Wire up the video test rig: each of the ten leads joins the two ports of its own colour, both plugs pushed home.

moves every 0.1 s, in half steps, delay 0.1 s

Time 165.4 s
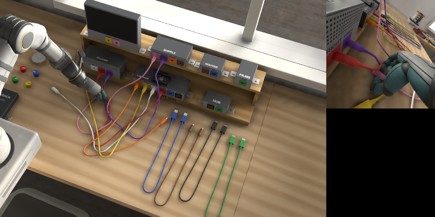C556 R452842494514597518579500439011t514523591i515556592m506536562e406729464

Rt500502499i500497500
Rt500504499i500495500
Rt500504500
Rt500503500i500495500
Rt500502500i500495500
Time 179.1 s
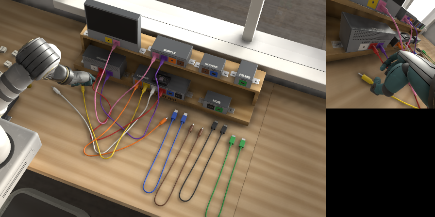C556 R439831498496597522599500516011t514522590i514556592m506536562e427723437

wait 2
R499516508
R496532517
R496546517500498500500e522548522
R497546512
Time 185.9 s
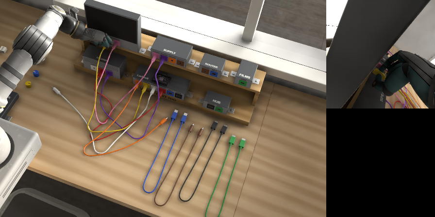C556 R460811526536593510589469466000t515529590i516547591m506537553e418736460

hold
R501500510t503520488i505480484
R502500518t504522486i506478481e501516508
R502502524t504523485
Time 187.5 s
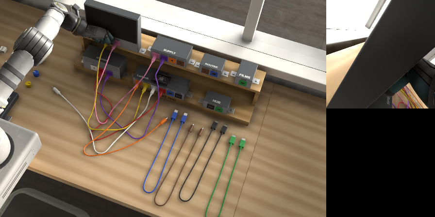C556 R461811530537592510588469465000t512531589i515548592m506537553e417740463

Rt499499500i499501500
Rt499498500i499501500
Rt500498500i500501499
Rt501494500i500505499m500500502
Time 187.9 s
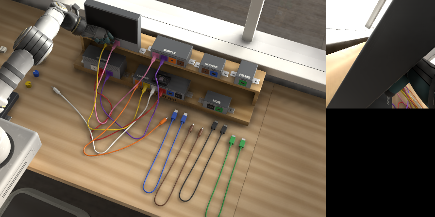C556 R460811530537592510588469465003t510529589i515551592m506537553e417740463

Rt502492502i499507499m500500505
Rt503495501i499506499
Ri500502500m499500505
R500496496t502500500m499500505
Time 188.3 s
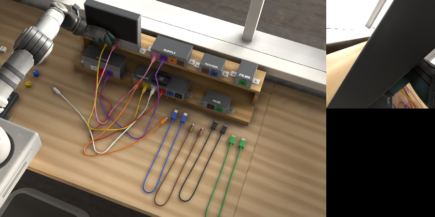C556 R460811530537592510588469465012t513523590i514557591m506537557e417740463

R497486488i500499500
R494474479m500500503
R488464463
R481458452
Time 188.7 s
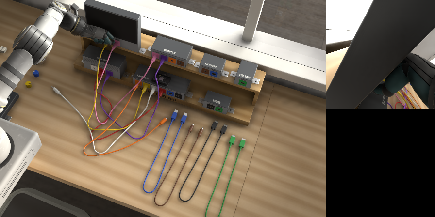C556 R459807527537592510588468465012t514523590i514557591m505537562e418735460

R478458442e506442455
R478462442
R481470448
R486478459
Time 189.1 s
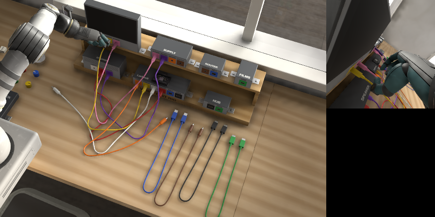C556 R455800517537592510588468465012t514523590i514557591m505537562e418724452

R490486477
R497494490
hold
hold
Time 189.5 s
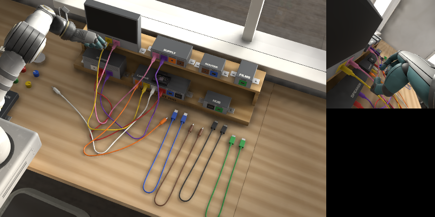C556 R454799514537592510588469465012t514523590i514557591m505537562e417722450

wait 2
R487504495500490502500
R473508493500478504500
R456514486499464508500
R444522480497452510500
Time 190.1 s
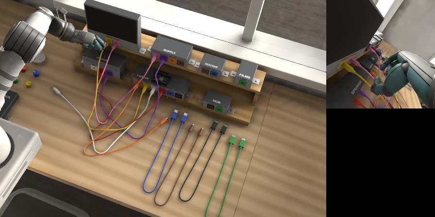C556 R452799513535593512590469470012t514523590i514557591m505537562e417720448

R433528477497444512500e491460451
R431532473495440515500e491462449
R433534471494438517500e491466451
R435536468492438517500e489470455
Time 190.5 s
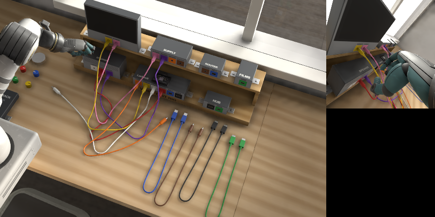C556 R441804510524595520597475501012t514523590i514557591m505537562e415713441

R436538466487440515500e492476461
R438542466485440516500
R440550466485440516500
R442558466483442516500
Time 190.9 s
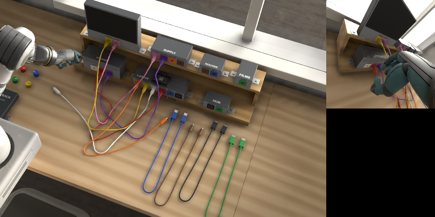C556 R427812503505598518589488544012t514523590i514557591m505537562e414709432

R449570469485448512500
R459576474487458509500
R474572484490472505500
R487558491494486503500
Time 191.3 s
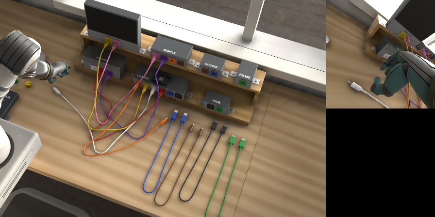C556 R418823497494599510574497568012t514523590i514557591m505537562e420713432

R494536499498494502500
R498516500
hold
hold
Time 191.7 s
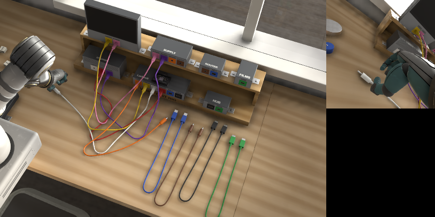C556 R416831496492599507569500573012t514523590i514557591m505537562e425719435

hold
hold
R494514505
R489532509
R489546511
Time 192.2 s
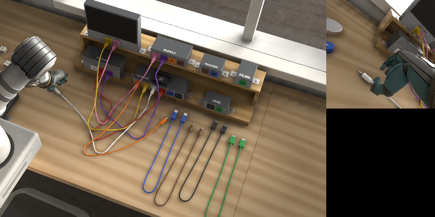C556 R416832497492599507569500573012t514523590i514557591m505537562e426720435

R493548509
R496540502
R498530500
R500518500
